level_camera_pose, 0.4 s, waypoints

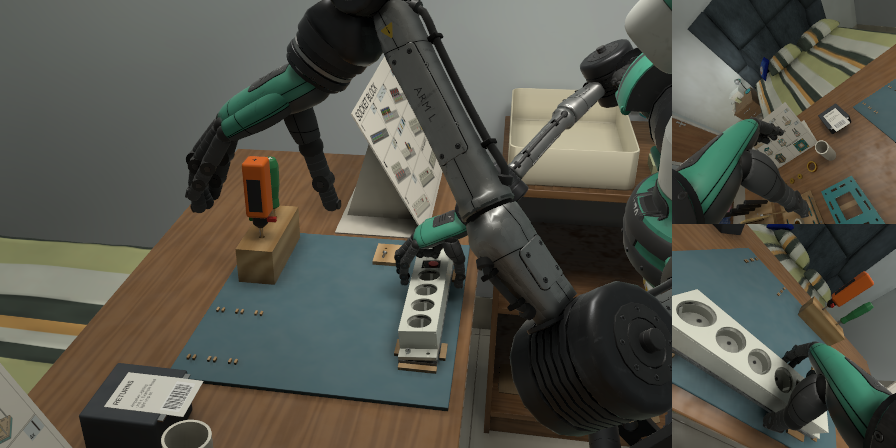R 145 726 1202, -1 99 11, -98 -4 20, 78, tips 15 0 124, 24 93 125, 7 93 125, -10 40 66, -22 39 59. L -73 313 678, 0 100 1, 98 1 -20, 96, tips 15 12 123, 21 -106 124, 4 -106 125, -13 -107 122, -28 -104 102. Base. Camera 775, -1 45 89, 100 3 0
R536681551499599511402496520078t500500500i500500500m500500500r500500500l500500500 L482578420500600501598501480096t500500500i500500500m500500500r500500500l500500500 B500500500

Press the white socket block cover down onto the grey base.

R540680568500600501402499520078i500501500m500501500r500501500 L482578419
